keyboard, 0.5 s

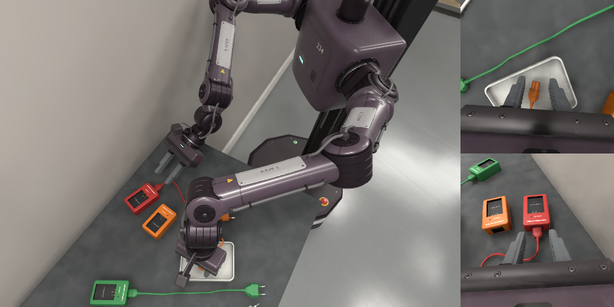R -153 802 450, -59 57 -56, -69 0 73, 37. L -37 820 194, -6 99 -11, -87 0 48, 37. Camera 854, 4 83 55, 100 -5 0

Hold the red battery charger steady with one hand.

R> a3 r4 s3 i3 l4 L> a25 r38 w23 k2 e13 j7 x37
